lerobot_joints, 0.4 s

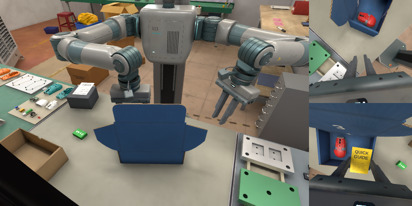R joints 93 18 -86 87 -87 96 -119, 636 -33 118, -1 0 -100, 16 -99 0, 74. L joints 91 55 -79 110 99 -92 7, 569 281 140, 3 -17 -98, -75 -66 9, 26. Torso joints 604. Base. Camera 1077 146 595, -76 -17 -63, -21 98 -1
{"right_j1.pos": 93.2, "right_j2.pos": 17.5, "right_j3.pos": -85.7, "right_j4.pos": 87.3, "right_j5.pos": -87.1, "right_j6.pos": 95.5, "right_j7.pos": -119.4, "right_grip.pos": 58, "left_j1.pos": 91.1, "left_j2.pos": 55.4, "left_j3.pos": -79.0, "left_j4.pos": 109.7, "left_j5.pos": 98.7, "left_j6.pos": -91.9, "left_j7.pos": 6.8, "left_grip.pos": 21, "t1.pos": 604.4, "forward.pos": 0.0, "left.pos": 0.0, "turn_left.pos": 0.0}

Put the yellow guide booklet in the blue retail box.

{"right_j1.pos": 92.9, "right_j2.pos": 13.9, "right_j3.pos": -86.0, "right_j4.pos": 81.9, "right_j5.pos": -88.2, "right_j6.pos": 94.8, "right_j7.pos": -122.6, "right_grip.pos": 54, "left_j1.pos": 91.1, "left_j2.pos": 55.4, "left_j3.pos": -78.9, "left_j4.pos": 109.8, "left_j5.pos": 98.7, "left_j6.pos": -91.9, "left_j7.pos": 6.8, "left_grip.pos": 21, "t1.pos": 604.4, "forward.pos": 0.0, "left.pos": 0.0, "turn_left.pos": 0.0}
